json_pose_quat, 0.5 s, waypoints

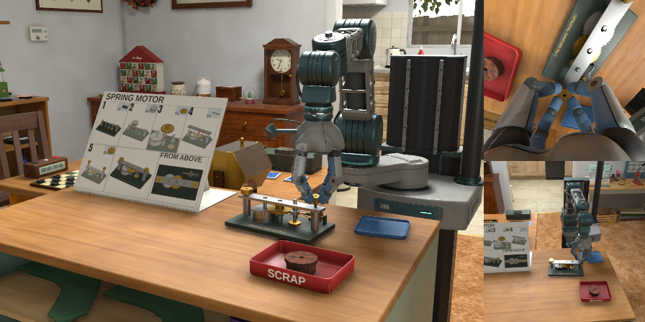R 575 -50 94, 0 0 -100, -94 33 -1, 20, tips 0 -19 157, 20 0 157, 0 19 157, -19 0 157. Base. Camera 1602 385 423, -84 -50 -23, -51 86 -1
{"arm": {"position": [0.575, -0.050, 0.094], "rotation": [0.001, -0.579, 0.815, -0.002], "gripper": 0.020, "thumb": [0.000, -0.019, 0.157], "index": [0.020, 0.000, 0.157], "middle": [0.000, 0.019, 0.157], "ring": [-0.019, 0.000, 0.157]}, "base": [0.000, 0.000, 0.000]}

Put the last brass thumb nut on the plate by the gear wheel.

{"arm": {"position": [0.575, -0.050, 0.088], "gripper": 0.005, "thumb": [0.000, -0.005, 0.150], "index": [0.000, 0.001, 0.147], "middle": [0.002, -0.004, 0.145], "ring": [0.003, 0.001, 0.146]}}
